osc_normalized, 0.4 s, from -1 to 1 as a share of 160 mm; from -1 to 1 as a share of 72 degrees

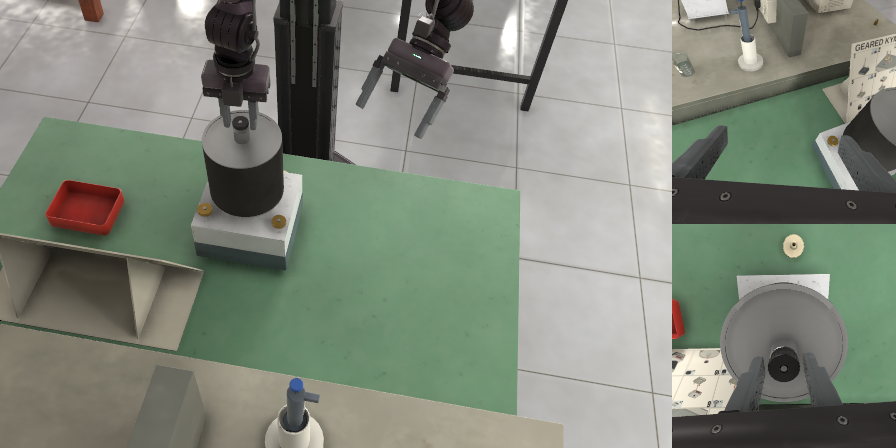R 500 1 1110, 0 0 -100, -8 100 0, 38. L 496 275 1179, 70 -32 -64, -42 -91 0, 110. Base. Camera 1376 309 2025, -59 -8 -80, -18 98 4

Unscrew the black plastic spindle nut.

[-0.002, 0.001, -0.003, -0.001, 0.000, -0.006, 0.71, 0.000, 0.000, 0.000, 0.000, 0.000, 0.000, -1.00, 0.000, 0.000, 0.000]
